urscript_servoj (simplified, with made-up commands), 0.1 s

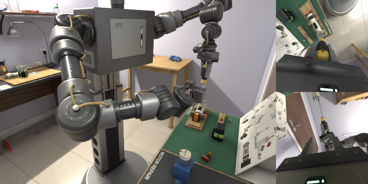R joints 55 24 -71 100 -27 23 55, 442 95 1034, -21 98 -6, -98 -21 0, 54. L joints 122 46 -119 138 -71 11 -121, 385 296 1033, 1 0 -100, -87 50 -1, 32. Torso joints 763. Base. Camera 744 -547 1291, -65 65 -39, 70 71 1
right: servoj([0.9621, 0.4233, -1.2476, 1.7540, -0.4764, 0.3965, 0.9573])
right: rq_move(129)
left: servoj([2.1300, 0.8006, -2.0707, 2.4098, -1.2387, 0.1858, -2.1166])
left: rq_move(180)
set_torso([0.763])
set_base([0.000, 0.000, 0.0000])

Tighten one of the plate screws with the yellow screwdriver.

right: servoj([0.9620, 0.4237, -1.2472, 1.7555, -0.4763, 0.3956, 0.9577])
left: servoj([2.1406, 0.8053, -2.0631, 2.4037, -1.2444, 0.2156, -1.9819])
left: rq_move(203)
set_base([0.000, 0.000, 0.0001])
